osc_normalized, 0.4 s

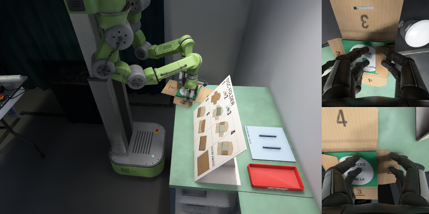R 403 -62 845, 1 3 -100, -29 -96 -3, 72, tips 18 -44 147, 18 44 147, -18 44 147, -18 -44 146. L 369 53 856, 3 -22 -97, 31 93 -20, 26, tips 19 19 146, 18 -22 147, -18 -22 147, -18 23 146. Base. Camera 370 -1000 1677, -11 70 -70, 99 12 -4

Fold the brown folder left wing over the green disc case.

[0.005, -0.115, 0.110, 0.289, -0.092, 0.007, -0.14, 0.000, 0.000, 0.000, 0.000, 0.000, 0.000, 0.000, 0.000, 0.000, 0.000, 0.035, 0.000, 0.009, -0.011, -0.023, 0.198, 0.009, 0.014, 0.48, 0.000, 0.020, 0.005, 0.000, 0.000, 0.000, 0.000, 0.000, 0.000, 0.000, 0.000, 0.000, 0.000, 0.000, 0.000]
